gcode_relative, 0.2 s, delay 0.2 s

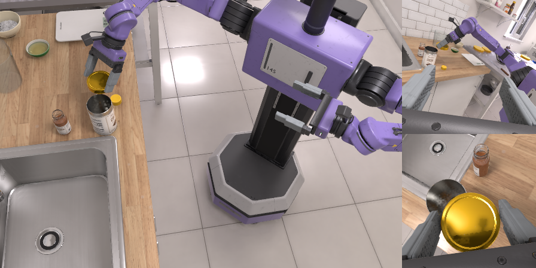R 513 -470 168, 58 -6 -81, -10 -99 0, 84. L 349 70 324, 5 -100 -7, -98 -7 19, 94. Camera 983 172 1079, -46 -26 -85, -57 82 6

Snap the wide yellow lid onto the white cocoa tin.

T1 G91 G1 X0.7 Y1.8 Z-0.5 A0.0 B0.1 C0.3 S73.5
